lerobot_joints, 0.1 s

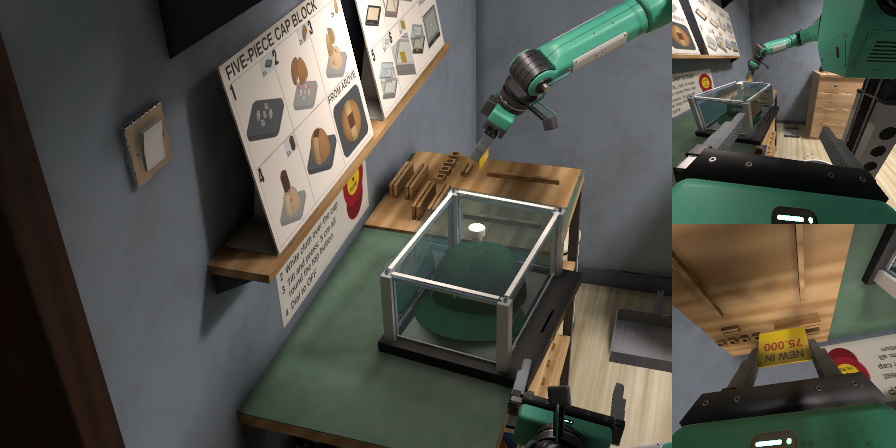R joints 88 78 -106 117 -125 55 -123, 562 -436 961, 50 -5 -87, 10 100 0, 69. L joints 28 97 -75 118 -1 67 -145, 300 327 1014, -1 -100 -6, -99 1 -14, 110. Torso joints 696. Base. Camera 250 1222 1810, 32 -79 -52, -94 -32 -9
{"right_j1.pos": 88.0, "right_j2.pos": 78.2, "right_j3.pos": -106.1, "right_j4.pos": 116.7, "right_j5.pos": -124.9, "right_j6.pos": 55.0, "right_j7.pos": -123.1, "right_grip.pos": 63, "left_j1.pos": 28.5, "left_j2.pos": 97.3, "left_j3.pos": -74.9, "left_j4.pos": 118.2, "left_j5.pos": -0.8, "left_j6.pos": 66.6, "left_j7.pos": -144.7, "left_grip.pos": 100, "t1.pos": 695.5, "forward.pos": 0.0, "left.pos": 0.0, "turn_left.pos": 0.0}

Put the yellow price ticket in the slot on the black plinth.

{"right_j1.pos": 89.4, "right_j2.pos": 74.9, "right_j3.pos": -104.1, "right_j4.pos": 123.7, "right_j5.pos": -125.8, "right_j6.pos": 62.8, "right_j7.pos": -114.8, "right_grip.pos": 54, "left_j1.pos": 28.5, "left_j2.pos": 97.4, "left_j3.pos": -74.9, "left_j4.pos": 118.2, "left_j5.pos": -0.7, "left_j6.pos": 66.6, "left_j7.pos": -144.6, "left_grip.pos": 100, "t1.pos": 695.2, "forward.pos": 0.0, "left.pos": 0.0, "turn_left.pos": 0.0}
